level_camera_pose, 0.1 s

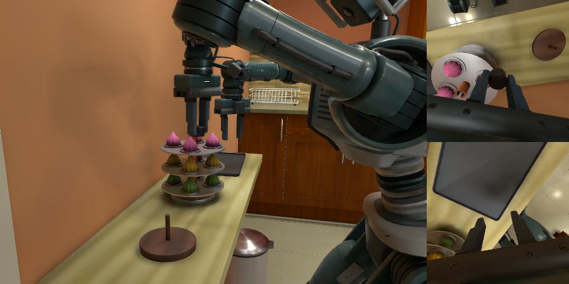R 63 206 1054, 1 100 -1, 86 0 52, 46. L -35 129 741, -1 100 1, -59 0 -81, 30. Base. Camera 1188, 0 21 98, 100 -1 0
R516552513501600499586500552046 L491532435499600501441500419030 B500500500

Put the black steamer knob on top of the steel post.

L492527441499600501454500411024
